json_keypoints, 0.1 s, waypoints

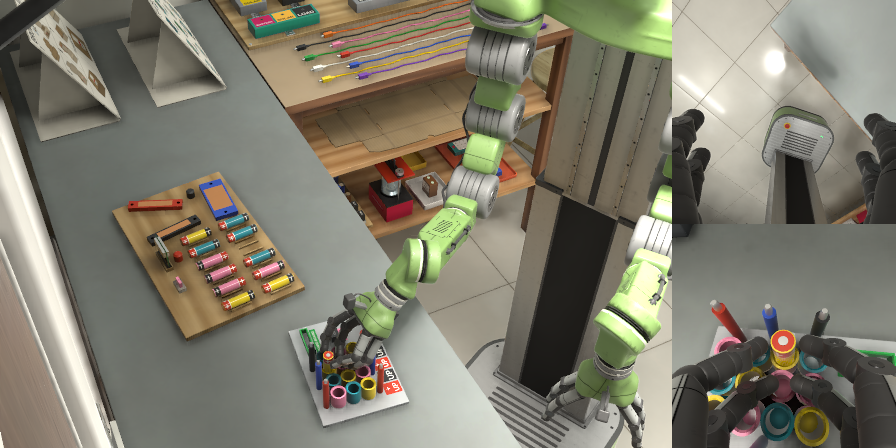R 604 -188 72, 63 -29 -72, -43 -90 -1, 25, tips 18 -20 147, 18 21 146, -18 12 144, -18 -12 144. L 491 274 160, 0 0 -100, 31 -95 0, 126, tips 18 74 147, 18 -74 147, -18 -74 147, -18 74 147. Base. Camera 1392 463 1415, -55 -46 -70, -63 78 -1
{"right": {"points": [528.8, -153.3, 159.1, 613.7, -167.5, 72.5, 594.4, -208.0, 71.9], "thumb": [17.7, -20.3, 146.6], "index": [18.4, 20.5, 146.5], "middle": [-18.4, 12.4, 144.3], "ring": [-18.4, -12.5, 144.2]}, "left": {"points": [490.9, 274.5, 279.9, 513.2, 204.8, 160.0, 468.2, 343.7, 159.7], "thumb": [18.4, 74.0, 146.6], "index": [18.4, -74.1, 146.5], "middle": [-18.4, -74.1, 146.5], "ring": [-18.4, 74.1, 146.5]}, "base": [0.0, 0.0, 0.000]}

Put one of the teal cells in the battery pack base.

{"right": {"points": [527.9, -155.5, 184.0, 613.2, -168.5, 97.3, 593.1, -211.0, 96.7], "thumb": [18.7, -21.3, 147.1], "index": [18.4, 21.3, 146.5], "middle": [-18.4, 19.3, 145.9], "ring": [-18.4, -19.9, 146.2]}, "left": {"points": [490.4, 274.3, 279.9, 512.8, 204.8, 159.9, 468.6, 344.0, 159.9]}, "base": [0.3, 0.0, 0.000]}
